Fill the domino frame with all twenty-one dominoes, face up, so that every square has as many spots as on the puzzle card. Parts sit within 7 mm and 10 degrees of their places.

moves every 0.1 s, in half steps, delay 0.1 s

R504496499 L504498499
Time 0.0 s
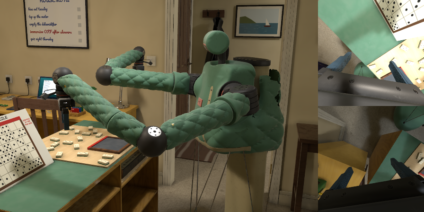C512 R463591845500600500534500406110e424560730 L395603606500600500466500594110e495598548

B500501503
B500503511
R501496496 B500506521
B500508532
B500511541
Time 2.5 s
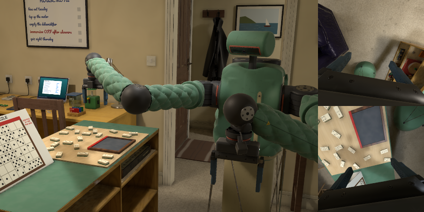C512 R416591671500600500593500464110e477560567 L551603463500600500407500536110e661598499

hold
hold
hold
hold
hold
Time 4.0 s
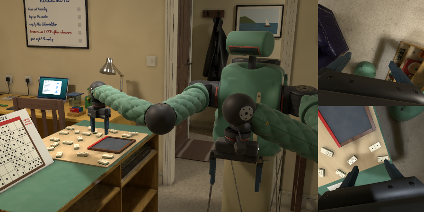C512 R426630646500600500586500449074e505579551 L551603463500600500407500536110e661598499

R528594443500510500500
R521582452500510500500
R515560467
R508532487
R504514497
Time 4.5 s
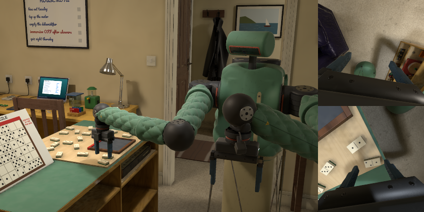C512 R431649635500600500582500443074e519591547 L551603463500600500407500536110e661598499

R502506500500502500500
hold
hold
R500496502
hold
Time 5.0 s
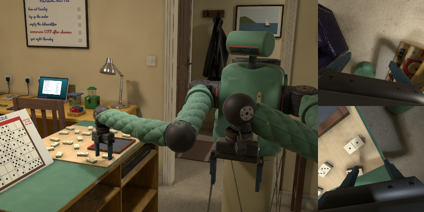C512 R431651635500600500582500442074e519591547 L551603463500600500407500536110e661598499

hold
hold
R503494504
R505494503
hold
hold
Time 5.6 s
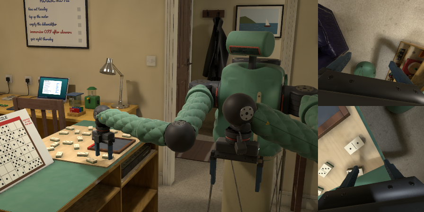C512 R432650635500600500582500442074e519591547 L551603463500600500407500536110e661598499

hold
R500488502
R496480503
R479480509
R460488514500502500500
R445498521498504500500
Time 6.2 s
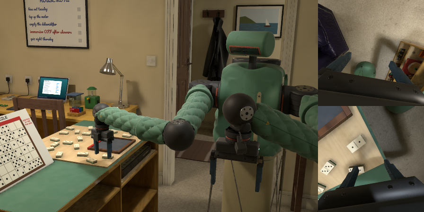C512 R428647636500600500581500442074e514590548 L551603463500600500407500536110e661598499

R437506522498506500500
R452510518
R475510510
R493504505
R500500502
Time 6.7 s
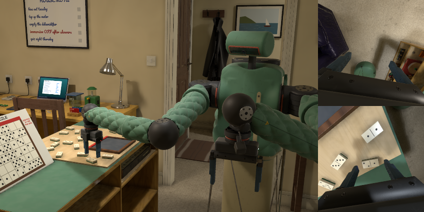C512 R416650640500600500580499440074e504591552 L551603463501600500407500536110e661598499

hold
hold
hold
R502500502500502500500
R502504502
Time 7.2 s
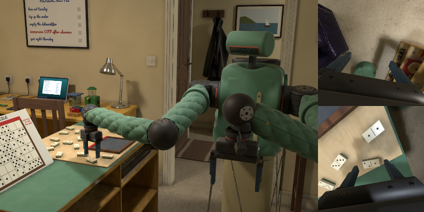C512 R416650640500600500580500439074e504591552 L551603463500600500407500536110e661598499

R502506502500504500500
R502506502
R500506500500502502500
R500506500500504502500
R502506502
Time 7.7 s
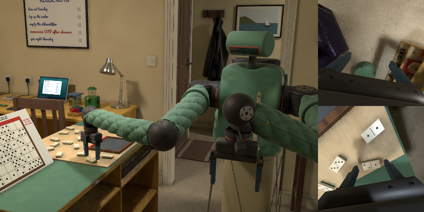C512 R416653640500600500578500437074e504592552 L551603463500600500407500536110e661598499

R502506502
R502506502
R502506502
R502508502
R502506502
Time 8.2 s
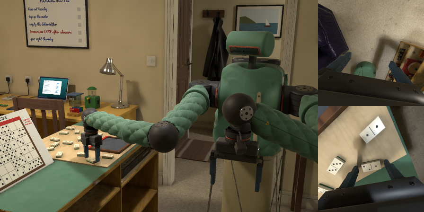C512 R416656640500600500577500436074e504594552 L551603463500600500407500536110e661598499

R502506502
R502506502
R502506502
R502506500
R502496500
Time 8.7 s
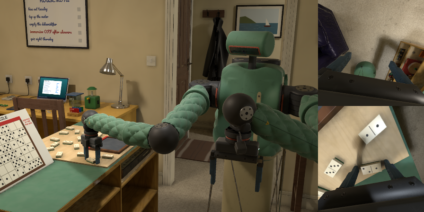C512 R416658640500600500577500436074e504595553 L551603463500600500407500536110e661598499

hold
hold
hold
hold
hold
R502486500
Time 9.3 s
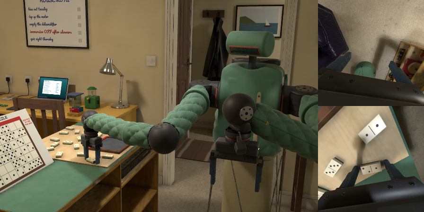C512 R416658640500600500577500436074e504595552 L551603463500600500407500536110e661598499

R504476499500500500473
R504480501
hold
hold
hold
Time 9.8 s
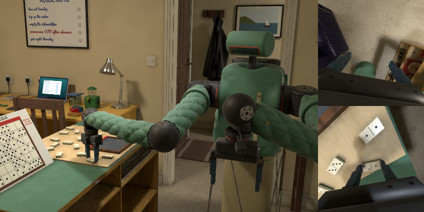C512 R416655639500600500577500436053e504593552 L551603463500600500407500536110e661598499

R500498502500500500492
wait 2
R502476502
R503454506500504500500
R501446522500516500500
R499454545500530500500
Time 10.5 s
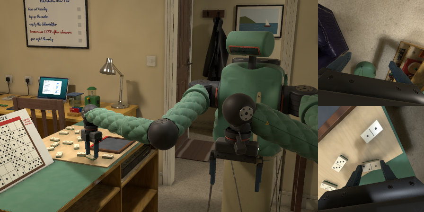C512 R416648641500600500574500432053e503589552 L551603463500600500407500536110e661598499

R496470576500552500500
R494484602500570500500
R492492619500580500500
R493494621500584500500
R494498616500582500500
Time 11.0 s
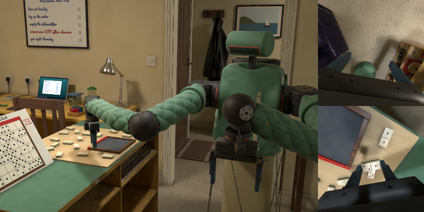C512 R414644668500600500518500402053e480585564 L551603463501600500407500536110e661598499

R497502610500576500500
R498506589502562500500
R498508563502544502500
R499508535502524502500
R502508514e502518500
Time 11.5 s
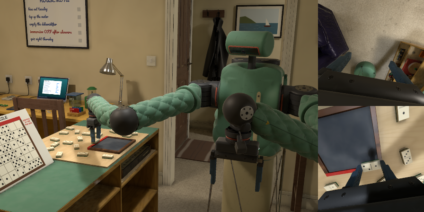C512 R412647689500600500468500405053e464585576 L551603463500600500407500536110e661598499

R502506502500502500500e508520497
R502504502e507512495
R502500502
hold
hold
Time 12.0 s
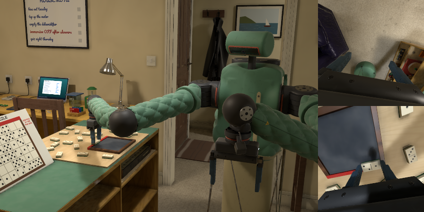C512 R412648689500600500467500406053e464587577 L551603463500600500407500536110e661598499

hold
R502504500
R504512497
R502512498500498500500
R500512500
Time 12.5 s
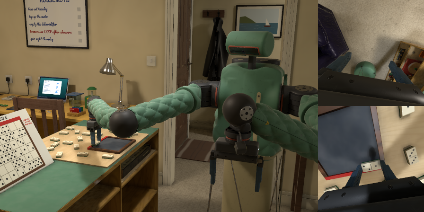C512 R412651689500600500467500405053e464588576 L551603463500600500407500536110e661598499

R498508500
R498506500500500500514
R500500500500500500507
hold
hold
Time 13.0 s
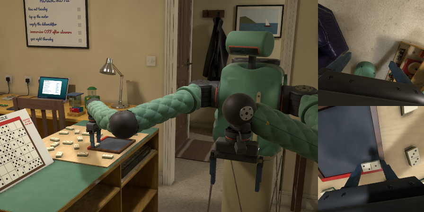C512 R411653688501600500468501405063e464589577 L551603463500600500407500536110e661598499

hold
hold
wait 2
R502484502
R499470504500500502479
R487466518
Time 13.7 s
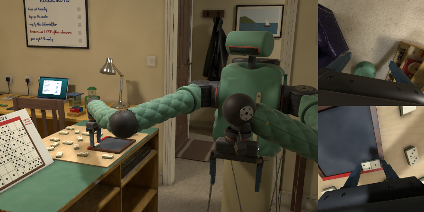C512 R411650689500600501468501405060e464587577 L551603463500600500407500536110e661598499

R469470535498498500500
R446482559498494500500
R427490578500492500500e436508571
R415494592500492500500e430514584
R413494593500492500500e433512589
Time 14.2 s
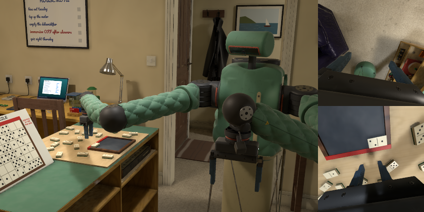C512 R395646705501600500472500404039e448586594 L551603463501600500407500536110e661598499

R414494595500492502500e436510595
R413494593500492502500e442510596
R412494597500492502500
R412498595500492502500
R413500593500492502500
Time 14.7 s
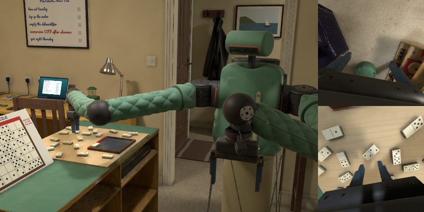C512 R370646731501600500480500402039e431587623 L551603463500600500407500536110e661598499

R413502593501492504500e459508612
R424508581501492504500e467512602
R436512569500494502500
R458512543500496502500
R481510521
